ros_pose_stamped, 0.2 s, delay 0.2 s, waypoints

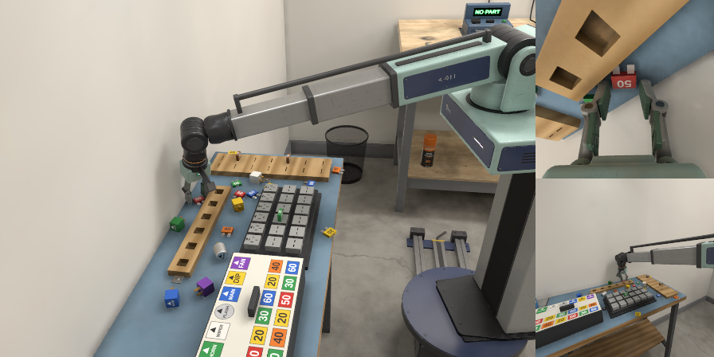R 892 16 838, 14 -22 -97, 85 53 0, 38. Base. Camera 674 1113 1588, 0 -84 -54, -100 3 -6
pose: {position: {x: 0.8919, y: 0.0163, z: 0.8383}, orientation: {x: 0.481, y: 0.867, z: -0.064, w: 0.115}}
gripper: {position: 0.0380}
base: {forward: 0.0000, left: 0.0000, turn_left: 0.000}

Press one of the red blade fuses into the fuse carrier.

pose: {position: {x: 0.8917, y: 0.0162, z: 0.8389}, orientation: {x: 0.479, y: 0.868, z: -0.064, w: 0.117}}
gripper: {position: 0.0000}
base: {forward: -0.0003, left: -0.0004, turn_left: 0.000}
